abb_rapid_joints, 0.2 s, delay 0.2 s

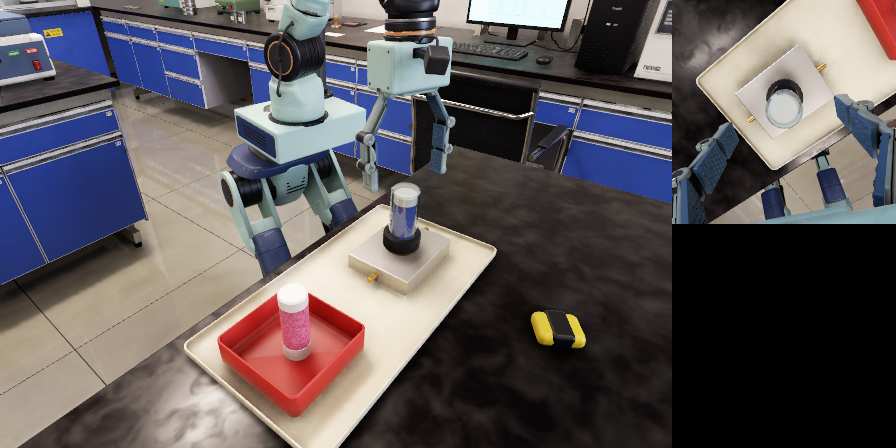R joints -19 24 -43 97 19 60 159, 520 -126 162, 10 -3 -99, -15 -99 1, 110. Torso joints 310. Camera 905 -546 445, -67 50 -55, 61 79 -1
MoveAbsJ [-18.7,23.6,-42.6,97.4,18.9,60.1,158.9], vmax, fine, tool0;
g_MoveTo 110.4;
Set_torso [309.6];

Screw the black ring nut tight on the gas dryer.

MoveAbsJ [-25.4,10.3,-44.4,107.7,11.1,48.7,156.4], vmax, fine, tool0;
